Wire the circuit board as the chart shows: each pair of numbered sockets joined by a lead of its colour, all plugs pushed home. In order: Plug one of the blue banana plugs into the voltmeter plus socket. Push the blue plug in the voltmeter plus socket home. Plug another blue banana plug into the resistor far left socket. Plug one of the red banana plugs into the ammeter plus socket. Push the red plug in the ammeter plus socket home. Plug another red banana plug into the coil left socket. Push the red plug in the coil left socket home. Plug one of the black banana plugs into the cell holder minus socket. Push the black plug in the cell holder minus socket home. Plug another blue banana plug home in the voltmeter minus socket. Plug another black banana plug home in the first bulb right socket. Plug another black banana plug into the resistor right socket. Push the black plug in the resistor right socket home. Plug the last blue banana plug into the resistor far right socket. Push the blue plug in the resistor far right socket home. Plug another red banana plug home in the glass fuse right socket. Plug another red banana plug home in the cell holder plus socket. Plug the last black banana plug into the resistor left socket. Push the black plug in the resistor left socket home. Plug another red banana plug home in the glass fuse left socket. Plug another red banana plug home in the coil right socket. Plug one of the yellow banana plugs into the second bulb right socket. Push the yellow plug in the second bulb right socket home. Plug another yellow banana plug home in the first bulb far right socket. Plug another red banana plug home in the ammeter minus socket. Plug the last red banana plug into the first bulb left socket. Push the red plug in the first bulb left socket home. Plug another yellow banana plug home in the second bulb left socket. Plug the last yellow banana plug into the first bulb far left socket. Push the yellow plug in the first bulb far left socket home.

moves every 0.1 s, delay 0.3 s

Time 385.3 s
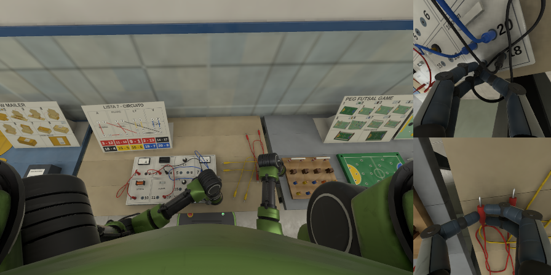C562 R585723306500600496400500501006t500488628i512511630m488511630e551655225 L495711277462592506577535446000t500503642i512485648m488499643e430656237 E500562

R497468543525536514500
R498469546525538515500
R499470549525538516500
R500470552524538517500
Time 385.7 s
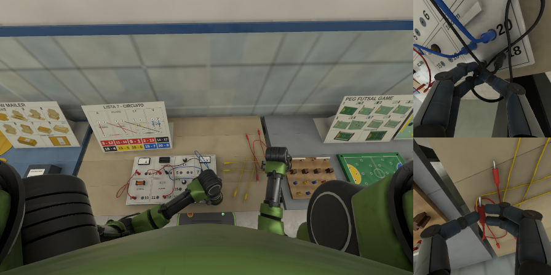C562 R584709316491598518405487527006t500488628i512511630m488511630e550655227 L495712277462592506577535447000t500502641i512484648m488500642e430656237 E500562

R500470554523538517500
R501470555521538518500
R500470556520538519500
R499469556518537520500
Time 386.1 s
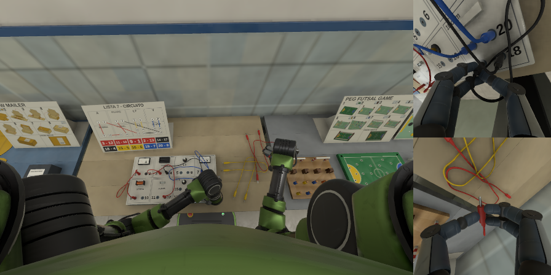C562 R583698332489587549427460556006t500488628i512511630m488511630e551656233 L495712277462592506577535447000t500502641i512484648m488500642e430656237 E500562

R497468555517536521500
R495467555515535522500
R492467554513535523500
R491468553512533523500
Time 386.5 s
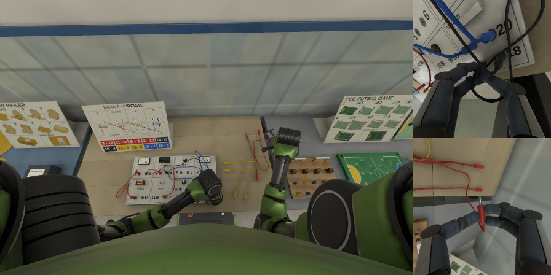C562 R583688351499572570466434567006t500488628i512511630m488511630e554657243 L495712277462592506577535447000t500502641i512484648m488500642e430656237 E500562

R490472546509529521500
R491476537507523518500 L500504499
R493484524504515512500t500505497m500495498
R496491513503509507500
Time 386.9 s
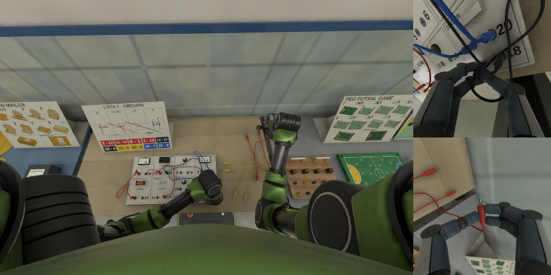C562 R581677369512561578510421560006t500488628i512511630m488511630e557657257 L495712277462592506577535447000t500502641i512484648m488500642e430656237 E500562

R499497505
hold
hold
hold
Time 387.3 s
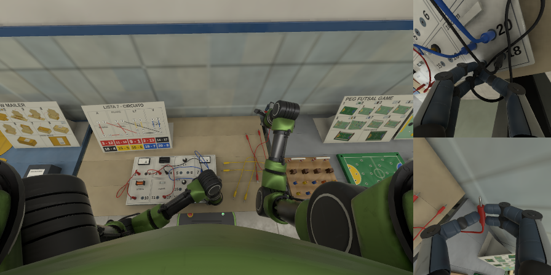C562 R579670379519559578535421551006t500488628i512511630m488511630e559655265 L495712277462592506577535447000t500502641i512484648m488500642e430656237 E500562

hold
hold
hold
hold
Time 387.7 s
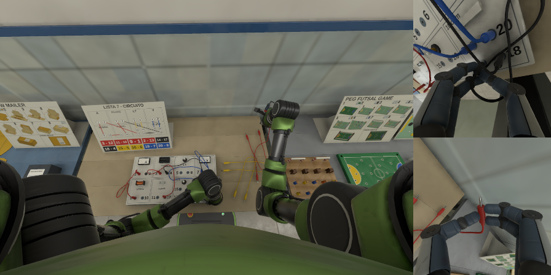C562 R579670379520559579536421550006t500488628i512511630m488511630e559655266 L495712277462592506577535447000t500502641i512484648m488500642e430656237 E500562

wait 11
Ri500497499m500495497
hold
hold
hold
hold
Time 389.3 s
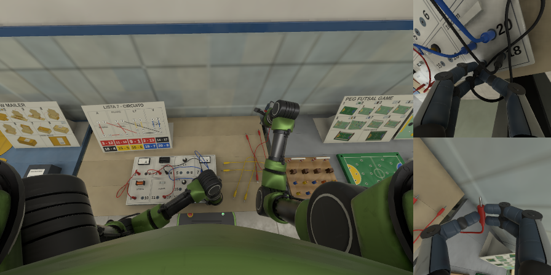C562 R579670379520559579536421550006t500488628i512511630m488511630e559655266 L495712277462592506577535447000t500502641i512484648m488500642e430656237 E500562

hold
hold
hold
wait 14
R500499502500501501500
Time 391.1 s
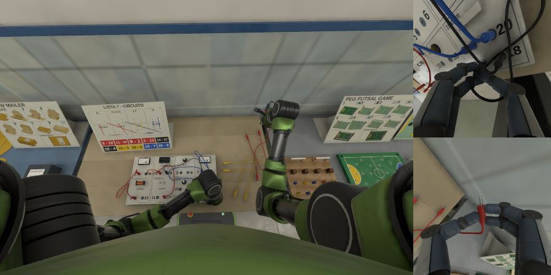C562 R579670379520559579536421550006t500488628i512512631m488511630e559655266 L495712277462592506577535447000t500502641i512484648m488500642e430656237 E500562

R501497505500502501500
R501493511501504502500 L501505500
R502489516501506503500
R502486519502508504500 L500506500
R502484520502509505500 L500506500
R501481520502510505500 L500507500
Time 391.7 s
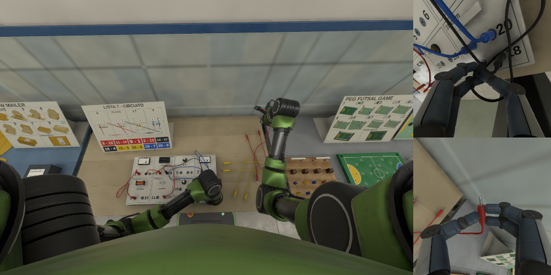C562 R579668381521558578539421548006t500488628i512512631m488511630e559655267 L495712277462592506577535447000t500502641i512484648m488500642e430656237 E500562

R501479519503511506500 L499508500
R501478517503511506500 L500508500
R500477515503511506500
R499475513504510506500 L500508500
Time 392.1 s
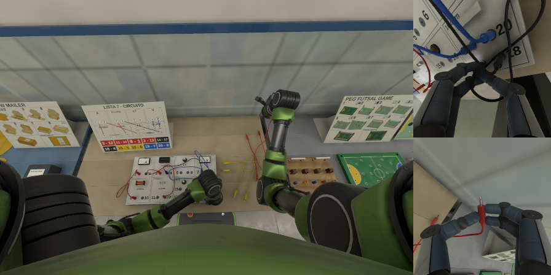C562 R579663388526558577547423542006t500488628i512512631m488511630e560653274 L495712277462592506577535447000t500501640i512484648m488500642e430656237 E500562

R498475511504510506500
R497474510505509506500
R496474508505509505500
R497477506504507505500
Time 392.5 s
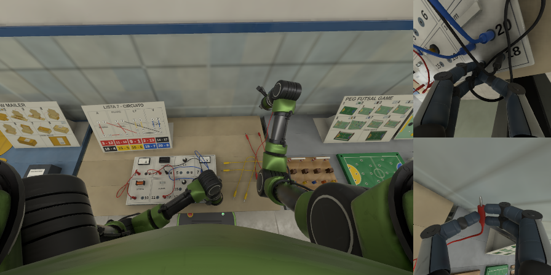C562 R580655393531557576557425533006t500488628i512512631m488511630e560651281 L495712277462592506577535447000t500500640i512483648m488500642e430656237 E500562

R497482504503506504500
R498488502
R499493502
R500497501501501501500
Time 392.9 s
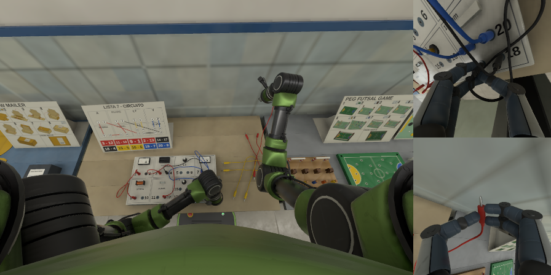C562 R579646396535556575564427524006t500488628i512512631m488511630e560649285 L495713277462592506577535447000t500500639i512483648m488500642e430656237 E500562

hold
R500501500
hold
hold
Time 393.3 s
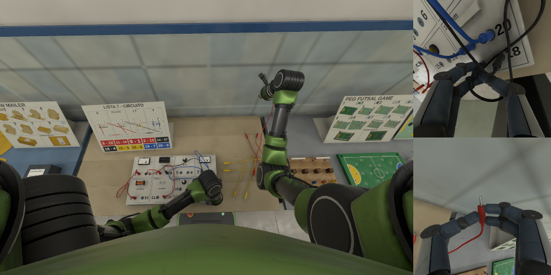C562 R578644396536555575566428521006t500488628i512512631m488511630e560648287 L495713277462592506577535447000t500500639i512483648m488500642e430656237 E500562

hold
hold
hold
R500502500
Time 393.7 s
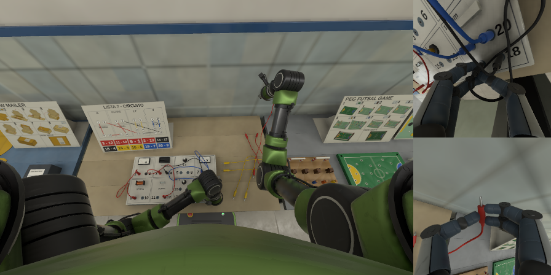C562 R578644396536555575567428521006t500488628i512512631m488511630e560648287 L495713277462592506577535447000t500500639i512483648m488500642e430656237 E500562

hold
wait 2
R500499500500501500500 L499505500t500484491i500529487
R500496501501502501500 L499504500t500491496i500525490m500506497
R500491501502503502500 L499503500t500505502i500512495m500495501
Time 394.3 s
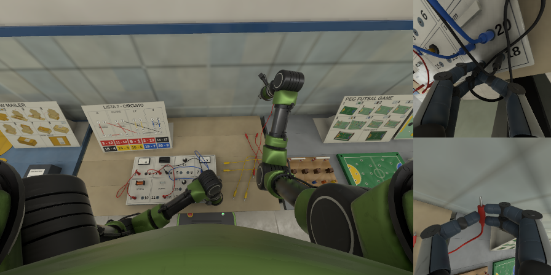C562 R578644396536555575567428521006t500488628i512512631m488511630e560648287 L495713277462592506577535447000t500500639i512483648m488500642e430656237 E500562

R500487502502505503500 L499502500t500514505i500503498m500486504
R500484502503506504500 L500501500t500516505i500502498m500487504
R499482502503507505500 L500499500499500499500t500515505m500489504
R499481501504507505500 L500496500498500498500t500506502i500503498m500492502
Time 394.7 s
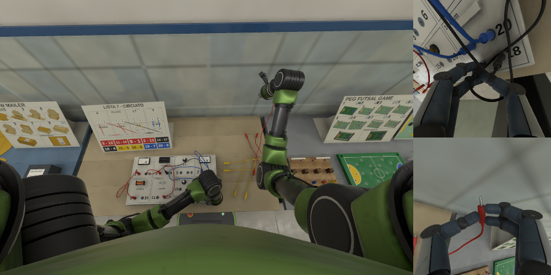C562 R578642396537555575568429518006t500488628i512512631m488511630e560648287 L495712277462592506577535447000t500503641i512483648m488498643e430656237 E500562

R499480501504508505500 L499493501496500497500m500494502
R499480501504508505500 L498489501494500496500i500504499m500494501
R499480502504508506500 L497487502492500496500t500495500i500501500m500503501
R500481502504507506500 L497487502493500496500t500494500m500506500
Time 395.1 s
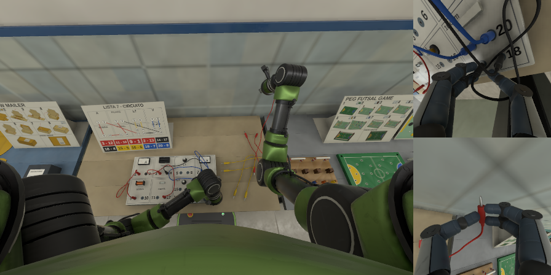C562 R578636397540554574573432510006t500488628i512512631m488511630e560647289 L495712277464593505577533446016t500518646i512483647m488486647e430656236 E500562

R500481501503507506500 L497490502494500496500t500494500i500499500m500507499
R500481501503507506500 L498494501496500498500t500494500m500508499
R499480501503507506500 Lt500494499m500507499
R499481501503507506500 Lt500494500m500506500
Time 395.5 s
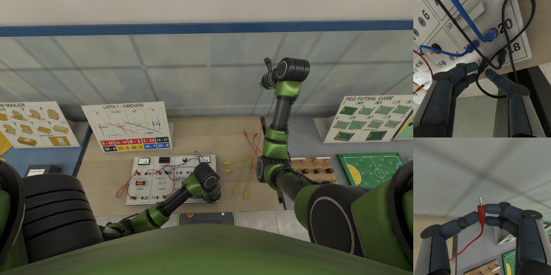C562 R578630398543554573578437501006t500488628i512512631m488511630e560645292 L494708278468595497579525444010t500513646i512484647m488488647e431656235 E500562

R499483501503506505500 Lt500494500m500505500
R500487500503505504500 L500502499t500495500m500505500
R500491500502503503500 L500503499t500494497i500505499m500505498
L500504499t500483490i500515495m500514493
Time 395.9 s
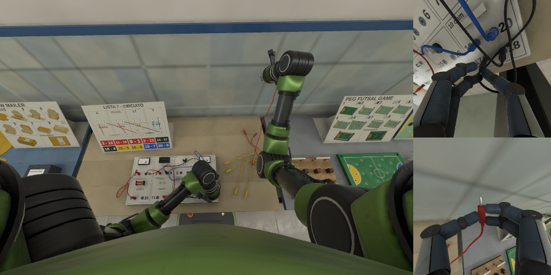C562 R578623398545555571581442493006t500488628i512512631m488511630e560643296 L494706278469595494579522443000t500507646i512484647m488495647e432656235 E500562

L499505499t500474482i500522490m500522487
L499506499t500475483i500520491m500522487
Lt500475484i500520491
L499505500t500475483i500521490m500521487
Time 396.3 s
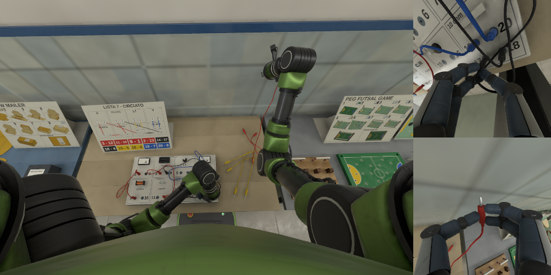C562 R578620399545555570583445489006t500488628i512512631m488511630e561642298 L494707278469595494579522443000t500502644i512487646m488498646e432656235 E500562

hold
hold
Lm500520488
hold
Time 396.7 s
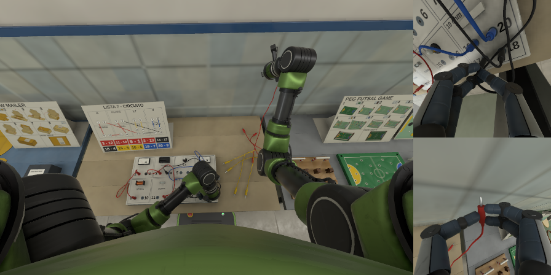C562 R578620399545555570583445489006t500488628i512512631m488511630e561642298 L494707278469595494579522443000t500501643i512488645m488500645e432656235 E500562

hold
L498505500500500500500
Rt500505498i500496498
hold
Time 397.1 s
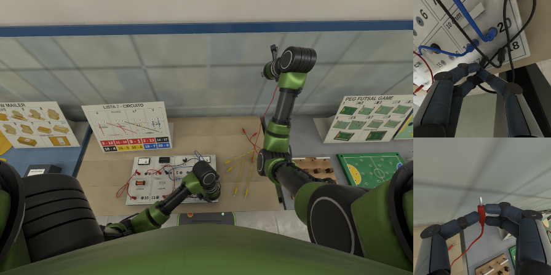C562 R578620399545555570583445489006t500488628i512512631m488511630e561642298 L494707278469595494579522443000t500501643i512488645m488501645e432656235 E500562

hold
hold
hold
hold
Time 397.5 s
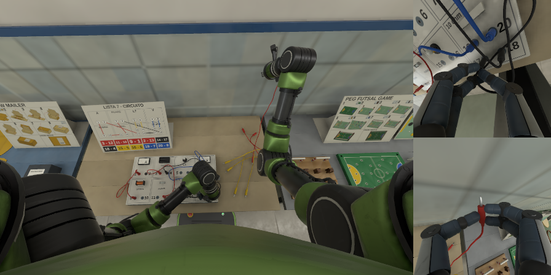C562 R578620399545555570583445489006t500488628i512512631m488511630e561642298 L494707278470595494579522443000t500501643i512487645m488501645e432656235 E500562

hold
hold
hold
hold
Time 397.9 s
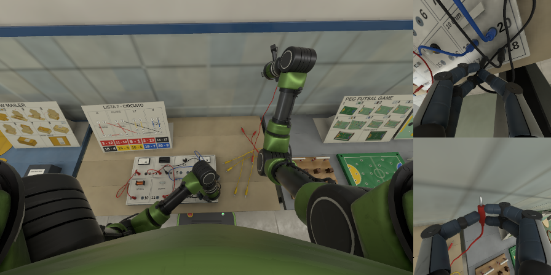C562 R578620399545555570583445489006t500488628i512512631m488511630e561642298 L494707278470595494579522443000t500501643i512487645m488501645e432656235 E500562

hold
hold
hold
hold
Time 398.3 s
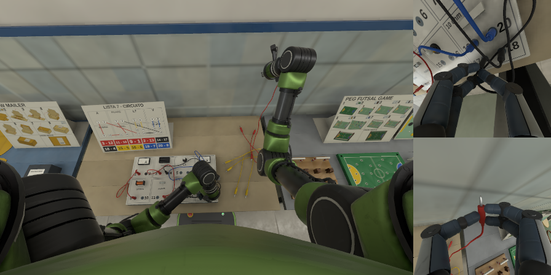C562 R578620399545555570583445489006t500488628i512512631m488511630e561642298 L494707278470595494579522443000t500501643i512487645m488501645e432656235 E500562

hold
hold
hold
hold
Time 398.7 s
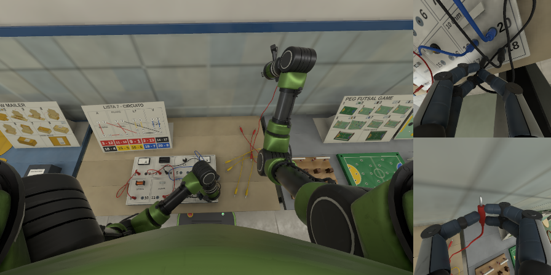C562 R578620399545555570583445489006t500488628i512512631m488511630e561642298 L494707278470595494579522443000t500501643i512487645m488501645e432656235 E500562

hold
hold
hold
hold
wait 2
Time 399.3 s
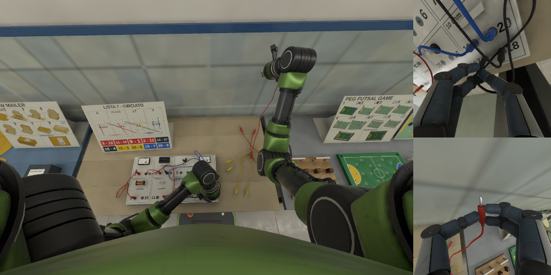C562 R578620399545555570583445489006t500488628i512512631m488511630e561642298 L494707278470595494579522443000t500501643i512487645m488501645e432656235 E500562

hold
R499499497501501500500 L499505499
R498496494502501501500
R498492489503501502500 L500505498
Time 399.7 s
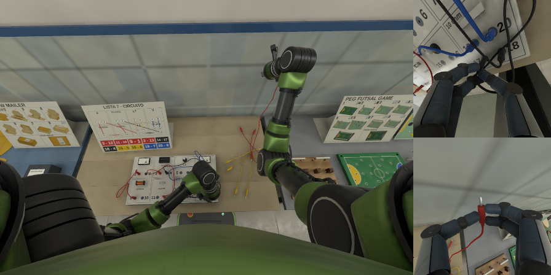C562 R578620399545555570583445489006t500488628i512512631m488511630e561642298 L494707278470595494579522443000t500501643i512487645m488501645e432656235 E500562

R497489485505502502500 L501505498
R497486482506502502500 L501505498
R497484480507502503500 L501506498
R497482480507502503500 L500508498
